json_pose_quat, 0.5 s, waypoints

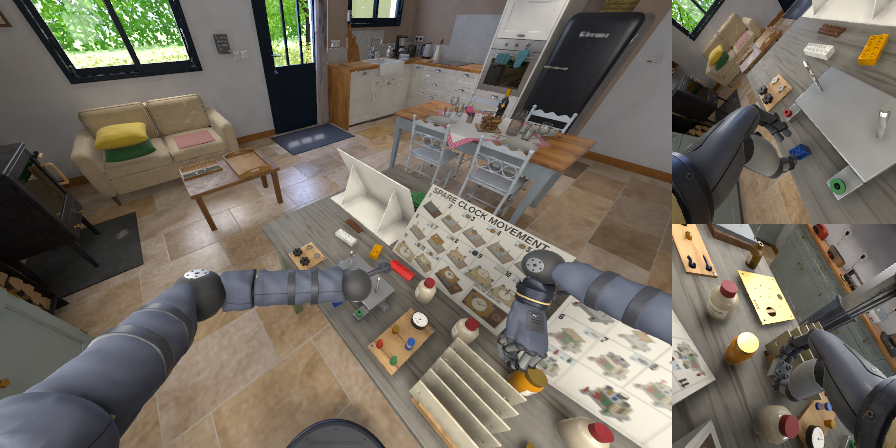R 319 -421 119, 0 6 -100, -96 29 2, 25, tips 15 28 124, 24 68 125, 7 68 125, -10 43 56, -22 41 51. L 502 -7 78, 0 0 -100, -88 -48 0, 29, tips 15 -25 124, 24 -69 126, 6 -69 125, -10 -40 66, -21 -39 60. Base. Head 0 43. Camera 133 -1 710, 73 0 -68, 0 -100 0
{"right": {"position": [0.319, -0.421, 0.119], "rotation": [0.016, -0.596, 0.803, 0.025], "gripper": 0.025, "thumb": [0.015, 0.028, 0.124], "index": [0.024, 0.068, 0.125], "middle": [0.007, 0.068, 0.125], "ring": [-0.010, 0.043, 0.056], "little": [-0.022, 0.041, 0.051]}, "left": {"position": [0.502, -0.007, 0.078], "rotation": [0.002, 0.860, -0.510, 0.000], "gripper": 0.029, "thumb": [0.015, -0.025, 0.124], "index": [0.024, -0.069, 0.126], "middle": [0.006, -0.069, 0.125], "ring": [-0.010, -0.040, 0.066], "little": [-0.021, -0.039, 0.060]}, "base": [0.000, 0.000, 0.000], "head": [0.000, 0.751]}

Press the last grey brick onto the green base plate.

{"right": {"position": [0.319, -0.420, 0.119], "gripper": 0.010, "thumb": [0.019, 0.061, 0.111], "index": [0.022, 0.051, 0.119], "middle": [0.006, 0.053, 0.119], "ring": [-0.010, 0.044, 0.055], "little": [-0.021, 0.041, 0.051]}, "left": {"position": [0.500, -0.004, 0.042], "rotation": [0.002, 0.860, -0.510, 0.001], "gripper": 0.015, "thumb": [0.015, -0.032, 0.124], "index": [0.024, -0.059, 0.126], "middle": [0.006, -0.062, 0.125]}, "head": [0.002, 0.751]}
